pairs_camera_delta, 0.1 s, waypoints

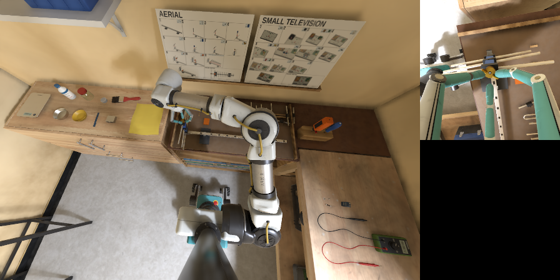R -152 -113 803, 0 36 93, 70 -66 26, 23, tips 0 -17 199, 16 9 199, -15 9 199. Base. Camera 934, 0 -36 -93

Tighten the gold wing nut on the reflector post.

position x=-1 y=+0 z=+0 rotation rx=+0.4 ry=-1.0 rz=-2.3 grip=-5 thumb thumb_x=+0 thumb_y=+2 thumb_z=+0 index index_x=-5 index_y=-2 index_z=-1 middle middle_x=+4 middle_y=-2 middle_z=-1 | base forward=+0 left=+0 turn_left=+0.0
